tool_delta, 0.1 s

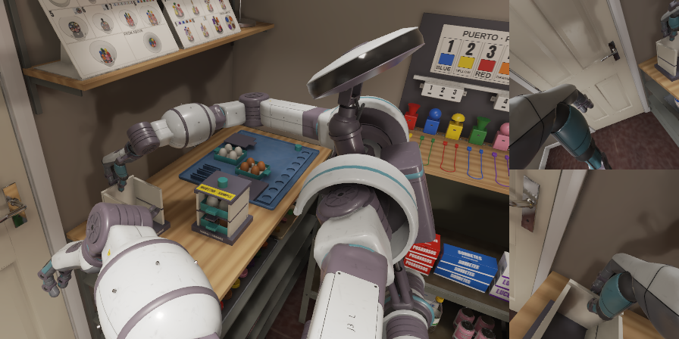R -444 755 1124, -5 100 2, -85 -6 52, 2, tips 21 45 153, 29 68 154, 6 68 154. L -304 627 534, -1 100 0, 96 1 -29, 119, tips 22 14 152, 30 -130 154, 6 -130 154. Base. Camera 931, 3 51 86, 100 -5 0

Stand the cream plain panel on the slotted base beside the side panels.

R499501503500500500498t502520493i500487494m500493497 L500500500 B500500500
